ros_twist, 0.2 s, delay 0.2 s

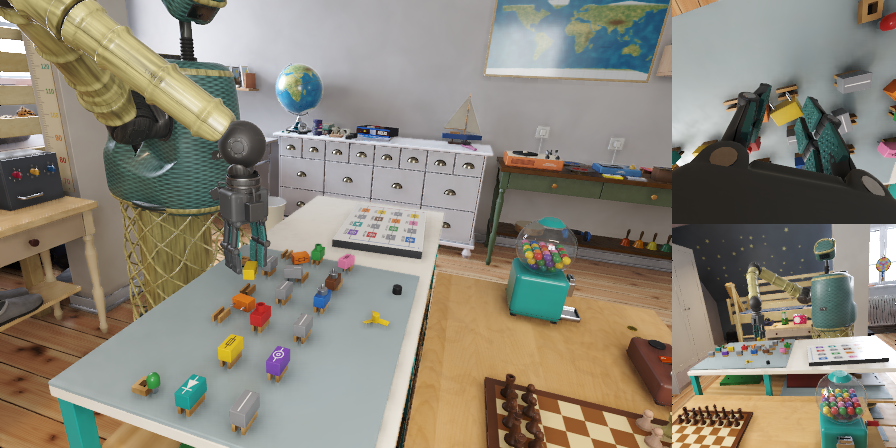R 712 -301 92, 1 -1 -100, 15 99 -1, 44. Base. Camera 1307 -755 441, -59 73 -34, 77 64 5

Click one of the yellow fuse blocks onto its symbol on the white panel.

twist: {linear: {x: -0.103, y: -0.040, z: -0.051}, angular: {x: -0.06, y: -0.06, z: 0.00}}
gripper: {position: 0.044}
cmd_vel: {linear: {x: 0.000, y: 0.000}, angular: {z: 0.00}}
